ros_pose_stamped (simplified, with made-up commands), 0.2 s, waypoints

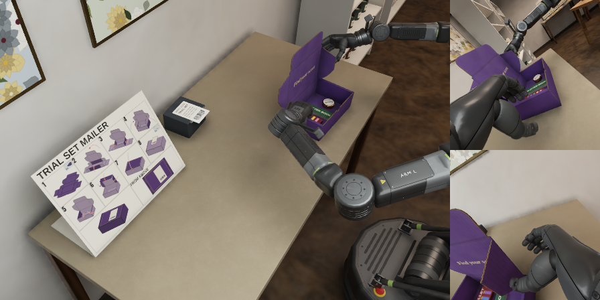R 642 -177 155, 15 85 -50, 98 -18 0, 64, tips 15 2 124, 21 83 125, 4 81 125, -13 81 122, -27 85 110. L 536 162 113, 5 -40 -92, -14 91 -40, 54, tips 15 -12 125, 21 -81 126, 4 -80 125, -13 -83 122, -27 -85 110. Base. Camera 124 1159 1089, 41 -55 -73, -80 -60 0
right_pose: {position: {x: 0.6423, y: -0.1767, z: 0.1545}, orientation: {x: -0.665, y: -0.555, z: -0.383, w: 0.321}}
right_gripper: {position: 0.0644}
right_thumb: {thumb_x: 0.0153, thumb_y: 0.0025, thumb_z: 0.1237}
right_index: {index_x: 0.0210, index_y: 0.0827, index_z: 0.1250}
right_middle: {middle_x: 0.0039, middle_y: 0.0810, middle_z: 0.1253}
right_ring: {ring_x: -0.0127, ring_y: 0.0805, ring_z: 0.1221}
right_little: {little_x: -0.0272, little_y: 0.0854, little_z: 0.1096}
left_pose: {position: {x: 0.5358, y: 0.1620, z: 0.1131}, orientation: {x: -0.073, y: 0.976, z: -0.205, w: 0.009}}
left_gripper: {position: 0.0541}
left_thumb: {thumb_x: 0.0146, thumb_y: -0.0115, thumb_z: 0.1247}
left_index: {index_x: 0.0211, index_y: -0.0813, index_z: 0.1257}
left_middle: {middle_x: 0.0042, middle_y: -0.0800, middle_z: 0.1255}
left_ring: {ring_x: -0.0126, ring_y: -0.0828, ring_z: 0.1217}
left_little: {little_x: -0.0272, little_y: -0.0847, little_z: 0.1095}
base: {forward: 0.0000, left: 0.0000, turn_left: 0.000}

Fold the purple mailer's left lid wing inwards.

right_pose: {position: {x: 0.6393, y: -0.2067, z: 0.1539}, orientation: {x: -0.656, y: -0.569, z: -0.382, w: 0.316}}
right_gripper: {position: 0.0623}
right_thumb: {thumb_x: 0.0153, thumb_y: 0.0073, thumb_z: 0.1243}
right_index: {index_x: 0.0210, index_y: 0.0836, index_z: 0.1250}
right_middle: {middle_x: 0.0039, middle_y: 0.0844, middle_z: 0.1249}
right_ring: {ring_x: -0.0127, ring_y: 0.0846, ring_z: 0.1219}
right_little: {little_x: -0.0270, little_y: 0.0868, little_z: 0.1095}
left_pose: {position: {x: 0.5382, y: 0.1825, z: 0.1379}, orientation: {x: -0.178, y: 0.970, z: -0.164, w: 0.013}}
left_gripper: {position: 0.0552}
left_thumb: {thumb_x: 0.0147, thumb_y: -0.0115, thumb_z: 0.1243}
left_index: {index_x: 0.0211, index_y: -0.0821, index_z: 0.1258}
left_middle: {middle_x: 0.0042, middle_y: -0.0819, middle_z: 0.1255}
left_ring: {ring_x: -0.0125, ring_y: -0.0830, ring_z: 0.1217}
base: {forward: -0.0001, left: 0.0000, turn_left: 0.000}
